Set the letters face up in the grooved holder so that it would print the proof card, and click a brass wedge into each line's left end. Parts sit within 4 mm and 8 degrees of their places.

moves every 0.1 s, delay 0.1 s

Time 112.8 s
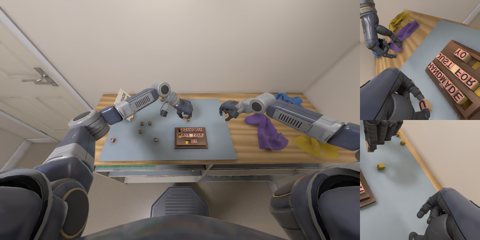C555 R565636350500600500450500587016t515525624i515569625m506543574r490540566l478539560e624563268 L509639349503599516402500519006t515469624i515439625m507456564r490458557l478459551e422587301 E500554

L500501470516533492500m500499499r499499499e490515486
L501501470509535494500e500508495
L502501471502537498500e512498508
L504500473497536504500e524488519
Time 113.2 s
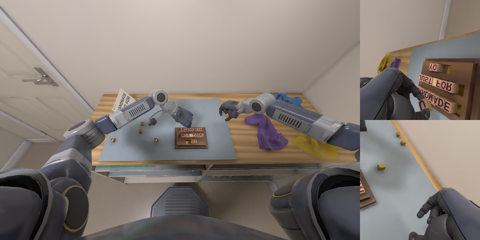C555 R565636351500600500450500587016t515525624i515569625m506543574r490540566l478539560e624563268 L511639339524592531420500560007t515469624i515439625m507456563r490458556l478458551e419593296 E500554

L505500475494534510500e535480525
L506500477492530518500
L506501479492527523500
L506504481495525521500
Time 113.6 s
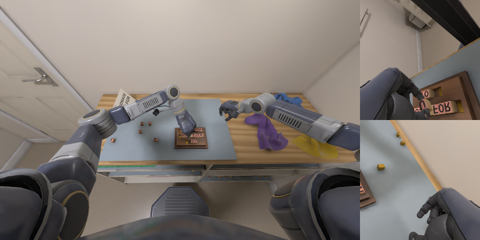C555 R565636350500600500450500587016t515525624i515569625m506543574r490540566l478539560e624563268 L513640326527596511462500592007t515469624i515439625m507455562r489457556l478458551e433586305 E500554

L504508484498522515500
L501512490500514508500
L499515496500505503500
L498510499500501501500
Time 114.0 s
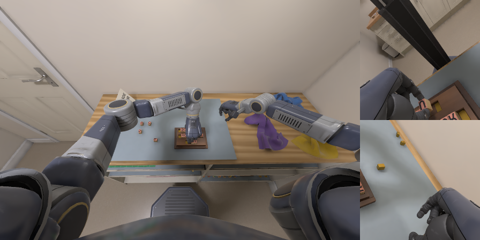C555 R565636350500600500450500587016t515525624i515569625m506543574r490540566l478539560e623563268 L514643318501600500498500600007t515469624i515439625m507455562r489457556l478458551e451581310 E500554

hold
hold
hold
hold
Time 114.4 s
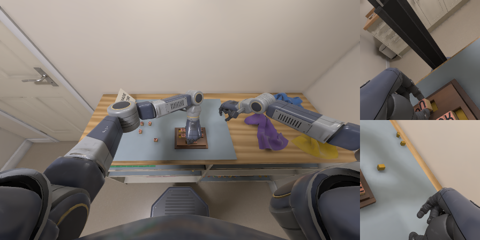C555 R565636350500600500450500587016t515525624i515569625m506543574r490540566l478539560e624563268 L514646318500600500499500600007t515469624i515439625m507455562r489457556l478458551e453582309 E500554

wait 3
L499499499
hold
hold
L500501499
L501503499500499499500
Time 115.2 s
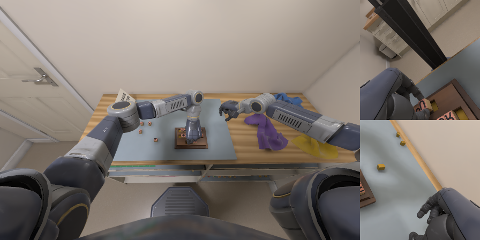C555 R565636350500600500450500587016t515525624i515569625m506543574r490540566l478539560e624563268 L514646318500600500499500600007t515469624i515439625m507455562r489457556l478458551e453582309 E500554

L501505499
L499506499e503499501
L500505499
L501504499
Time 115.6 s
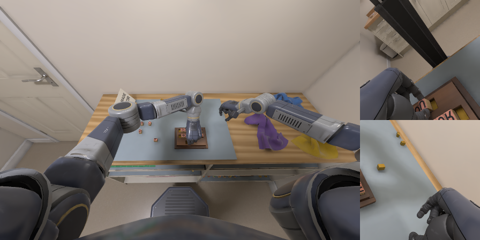C555 R565636350500600500450500587016t515525624i515569625m506543574r490540566l478539560e624563268 L515648318500600500498500600007t515469624i515439625m507455562r489457556l478458551e454582309 E500554

L501504498
L501502499t501491498i501508498
L500501499t500497499i500503499
Lt500501500i500499500
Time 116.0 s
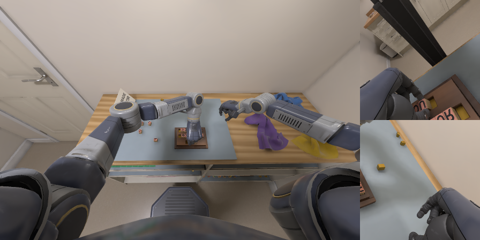C555 R565636350500600500450500587016t515525624i515569625m506543574r490540566l478539560e624563268 L515650319501600500498500600007t515469624i515439625m507455562r489457556l478458551e455582309 E500554

Lt500502500i500498500
Lt500503500i500497500
L498494499
L498488499t500503500i500497500
